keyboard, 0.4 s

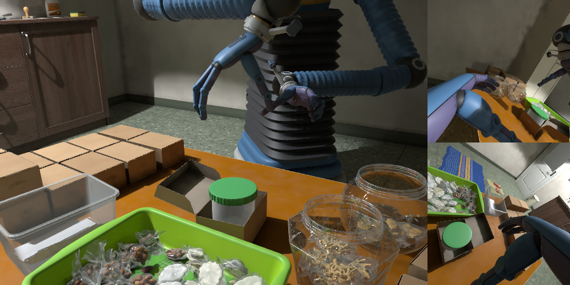R 44 201 744, 6 100 0, -99 6 -11, 116, tips 18 -25 139, 23 115 141, 6 115 142, -11 116 137. L 185 271 969, -54 25 -80, -80 16 58, 116, tips 12 26 139, 23 -114 142, 6 -115 142, -11 -116 137. Camera 434, -1 34 94, 100 3 0

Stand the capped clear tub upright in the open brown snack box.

R> r1 w3
